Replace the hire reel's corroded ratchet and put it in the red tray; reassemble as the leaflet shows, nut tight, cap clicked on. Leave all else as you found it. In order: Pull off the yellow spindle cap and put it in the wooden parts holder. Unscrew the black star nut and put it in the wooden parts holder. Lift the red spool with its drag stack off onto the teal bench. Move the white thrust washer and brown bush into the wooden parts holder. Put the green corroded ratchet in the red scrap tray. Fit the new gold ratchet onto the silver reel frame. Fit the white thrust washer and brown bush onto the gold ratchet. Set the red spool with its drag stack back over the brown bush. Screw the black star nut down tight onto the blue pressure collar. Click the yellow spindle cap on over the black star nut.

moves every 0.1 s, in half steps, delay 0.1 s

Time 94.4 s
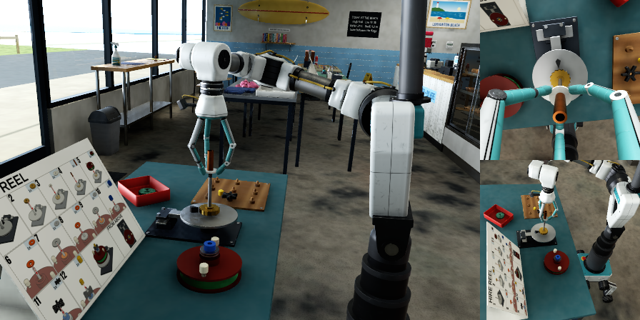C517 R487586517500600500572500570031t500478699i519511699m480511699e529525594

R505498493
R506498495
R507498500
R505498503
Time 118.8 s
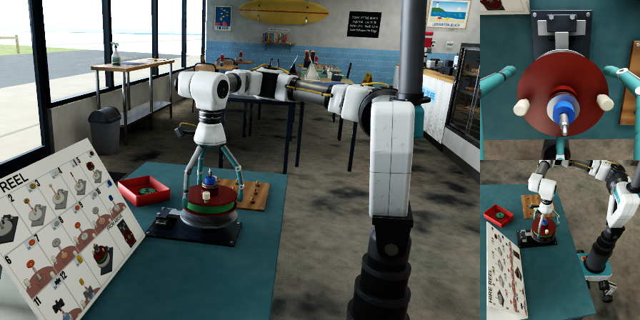C517 R486602516500600500563500578160t500413699i575543700m426544699e527534594

R502384497t500505500i497498500m504497500
R505400503t500510500i492495500m509495500
R506420519t500513500i490494500m511494500
R514444549t500513500i490494500m511494500
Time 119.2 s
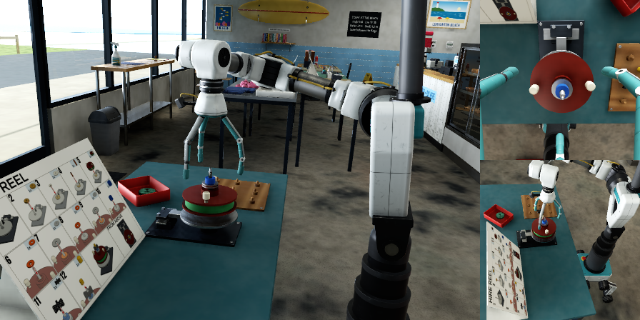C517 R486583516500600500563500578150t500419699i571541700m430540699e528525593

R523460582t500513500i490494500m511493500
R532476608t500513500i489494500m511493500e570492585
R536486623t500513500i489494500m511493500e587482592
R539496630t500513500i489494500m511494500e594492593
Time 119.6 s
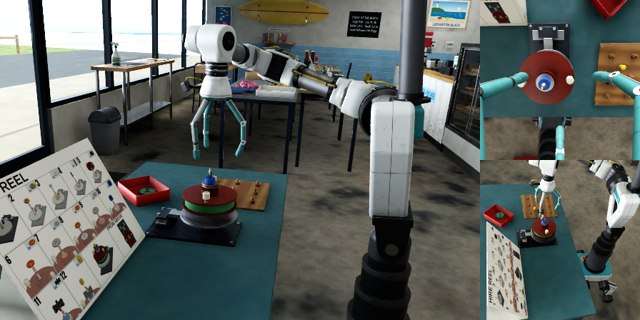C517 R489575528500600500563500578116t500436699i557533699m444532699e535522602

R537506628t500513500i489494500m511494500e593510587
R536528623t500512500i490494500m511494500e590528580
R533552613t500512500i490494500m511494500
R528580596t500512500i490494500m510494500
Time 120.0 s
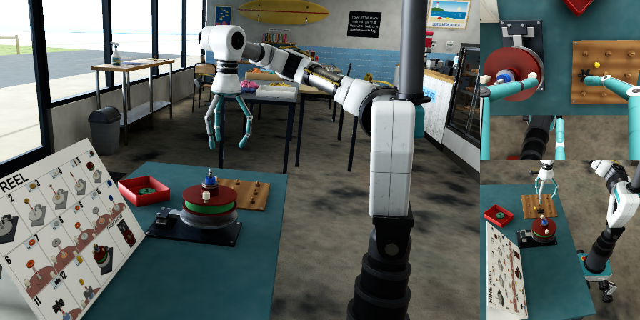C517 R495576551499600500563500578084t500454699i543525699m458524699e552522618

R524602578t500512500i490494500m510494500
R517618556t500512500i490494500m510494500
R512624538t500505500i490494500m509495500
R508622523500498500500t500504500i496498500m504498500
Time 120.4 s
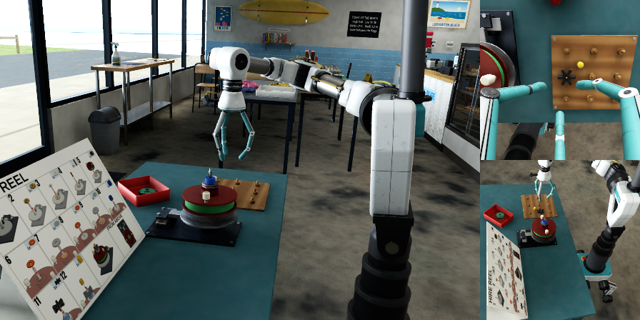C517 R499592567500600500563500578053t500469699i531518700m471516699e563531627

R505614513i495498500m503498500
R503590507t500505499i494497499m505497499
R502560501t500500501i499500500m500500501
R502530497t500499500i500499500m500500501
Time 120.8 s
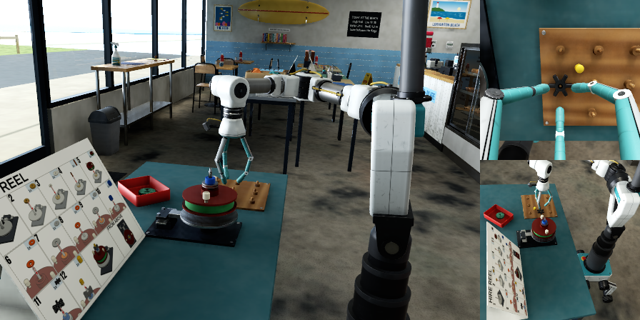C517 R500613570500600500562500578040t500474699i523514699m477513699e566541629

Rt500499500
hold
R501498498
hold
R501500498
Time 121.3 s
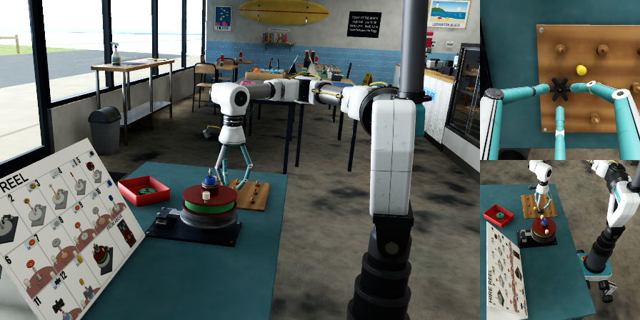C517 R501617570500600500562500578040t500474699i523513699m477513700e567543629

R501506498
R501516498
R500528497
R500536497500498500500
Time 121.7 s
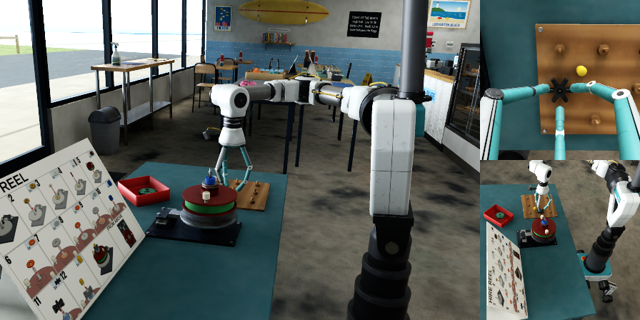C517 R501619571500600500562500578040t500474699i523513699m477513700e567543629

R500534497
R501524498
R502512497
hold
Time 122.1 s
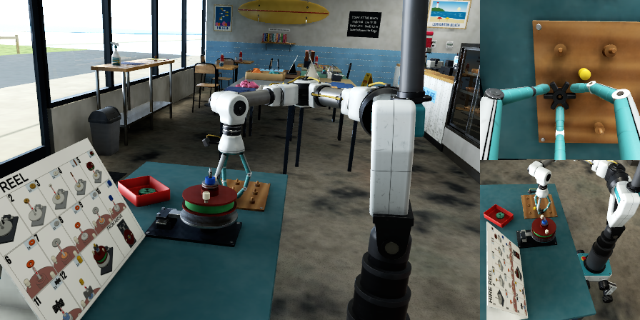C517 R500625571500600500562500579040t500474699i523513699m477513700e566546629

hold
Ri499500500m502499499
Rt500506500i494497500m507496499
Rt500511500i490495500m511494499
Rt500511500i490494500m510495500
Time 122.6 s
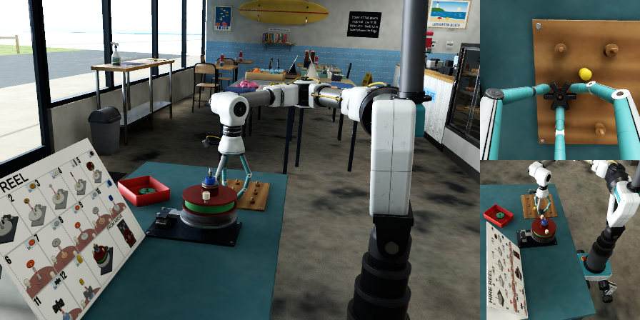C517 R500625570500600500562500579036t500475699i521512699m480512699e566546629

Rt500501499i497498499m503498499
Rt500507497i488493495m512492495
Rt500515494i479488490m521487490
Rt500518493i476488489m524487489
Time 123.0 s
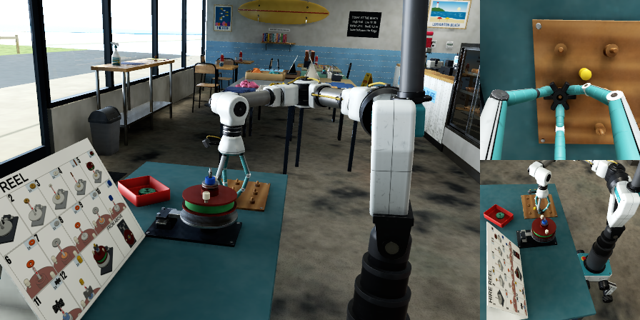C517 R500625570500600500562500579023t500481699i516508699m485508699e566546629

Rt500519493i476488490m524487489
Rt500518494m524487490
Rt500514496i481489492m520489492
Rt500513497i482489493m519489493
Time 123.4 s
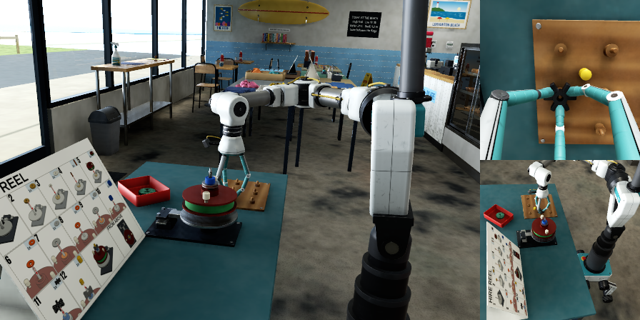C517 R500625570500600500562500579019t500484697i514508698m487508698e566546629

Rt500510497i485490494m516491494
Rt500511497
hold
R501486498i484491495
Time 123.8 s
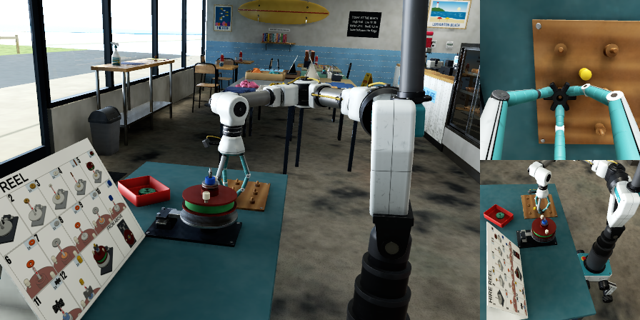C517 R500625570500600500562500579019t500483698i514508698m486508698e566546629

R501468498
R501438496502502501500
R500410493502506501500
R499386484500510500500
